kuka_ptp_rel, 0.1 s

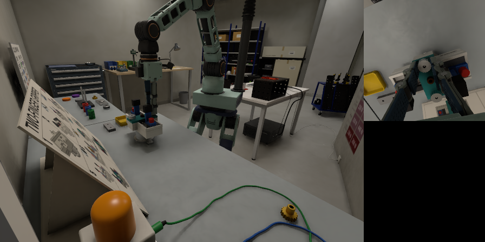R joints 6 27 -6 95 3 59 15, 531 -95 128, 0 0 -100, 47 88 0, 27. Torso joints 330. Base. Camera 1062 319 349, -82 -42 -38, -46 89 1

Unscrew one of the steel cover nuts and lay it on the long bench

PTP_REL {A1 1.67, A2 -0.09, A3 2.31, A4 0.10, A5 -1.40, A6 -0.13, A7 -10.71}
GRIP(0.0)
